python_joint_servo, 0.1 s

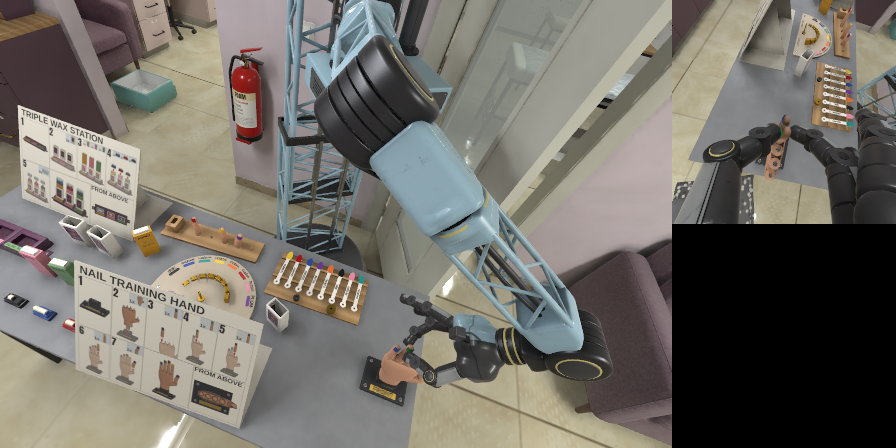R joints 28 81 56 84 101 -98 76, 702 -77 252, -38 -52 -76, -87 48 11, 9, tips 0 -16 175, 30 101 174, 0 16 177, -30 98 175. Torso joints 800. Base. Camera 819 -395 884, -57 33 -76, 33 93 15
arm.servo_j([0.494, 1.407, 0.982, 1.470, 1.771, -1.713, 1.323])
arm.gripper.move(0.009)
arm.move_thumb(0.000, -0.016, 0.175)
arm.move_index(0.030, 0.101, 0.174)
arm.move_middle(0.000, 0.016, 0.177)
arm.move_ring(-0.030, 0.098, 0.175)
torso.move(0.800)
base.move(0.000, 0.000, 0.000)

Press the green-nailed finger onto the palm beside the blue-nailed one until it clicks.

arm.servo_j([0.493, 1.410, 0.980, 1.468, 1.769, -1.711, 1.324])
arm.gripper.move(0.004)
arm.move_thumb(0.000, -0.017, 0.175)
arm.move_index(0.030, 0.100, 0.174)
arm.move_middle(0.000, 0.016, 0.178)
arm.move_ring(-0.030, 0.099, 0.175)
